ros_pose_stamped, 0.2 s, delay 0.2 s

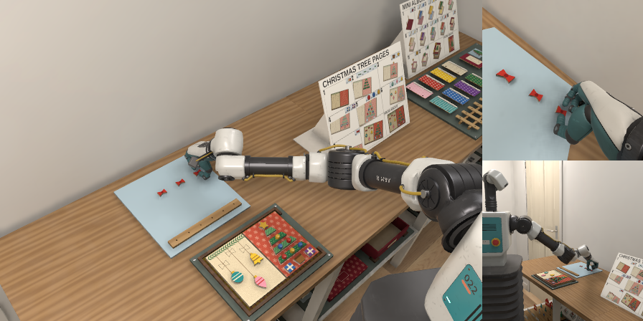R 389 -690 11, 0 0 -100, 51 -86 0, 9, tips 17 30 106, 18 64 108, 6 44 75, -10 40 66, -21 39 59. Base. Camera 530 229 1008, -20 -68 -71, -98 19 9
pose: {position: {x: 0.3892, y: -0.6903, z: 0.0106}, orientation: {x: -0.964, y: -0.264, z: 0.001, w: 0.001}}
gripper: {position: 0.0088}
thumb: {thumb_x: 0.0175, thumb_y: 0.0300, thumb_z: 0.1062}
index: {index_x: 0.0179, index_y: 0.0639, index_z: 0.1076}
middle: {middle_x: 0.0064, middle_y: 0.0435, middle_z: 0.0746}
ring: {ring_x: -0.0099, ring_y: 0.0402, ring_z: 0.0664}
little: {little_x: -0.0213, little_y: 0.0392, little_z: 0.0594}
base: {forward: 0.0000, left: 0.0000, turn_left: 0.000}

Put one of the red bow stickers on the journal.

pose: {position: {x: 0.3893, y: -0.6897, z: 0.0052}, orientation: {x: -0.964, y: -0.264, z: 0.001, w: -0.001}}
gripper: {position: 0.0036}
thumb: {thumb_x: 0.0175, thumb_y: 0.0349, thumb_z: 0.1062}
index: {index_x: 0.0179, index_y: 0.0589, index_z: 0.1076}
middle: {middle_x: 0.0063, middle_y: 0.0434, middle_z: 0.0738}
ring: {ring_x: -0.0100, ring_y: 0.0403, ring_z: 0.0666}
little: {little_x: -0.0207, little_y: 0.0387, little_z: 0.0596}
base: {forward: -0.0001, left: -0.0001, turn_left: 0.000}
